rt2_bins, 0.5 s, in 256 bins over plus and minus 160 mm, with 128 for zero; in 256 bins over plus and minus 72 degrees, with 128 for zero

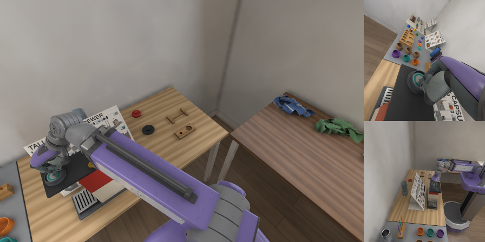R 494 354 314, 2 7 -100, 25 96 7, 0, tips 22 45 80, 18 50 118, 6 36 87, -9 31 78, -20 32 71. Base. Camera 20 129 894, 55 -36 -75, -55 -84 0

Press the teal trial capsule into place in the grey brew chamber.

0 128 129 131 128 128 128 255 128 128 128 129 122 126 128 128 128 128 128 128 128 128 128 128 128 128
